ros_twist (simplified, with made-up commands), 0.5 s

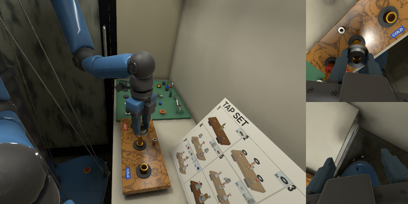R 344 -463 132, 18 -16 -97, -68 -73 0, 94. L 444 -113 137, 6 -5 -100, -67 -74 0, 36. Base. Camera 433 -507 511, 8 83 -56, 99 -2 11

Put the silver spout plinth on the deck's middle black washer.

right_twist: {linear: {x: 0.000, y: 0.000, z: 0.000}, angular: {x: 0.00, y: 0.00, z: 0.00}}
right_gripper: {position: 0.094}
left_twist: {linear: {x: 0.001, y: 0.000, z: -0.084}, angular: {x: 0.00, y: 0.00, z: 0.00}}
left_gripper: {position: 0.026}
cmd_vel: {linear: {x: 0.000, y: 0.000}, angular: {z: 0.000}}
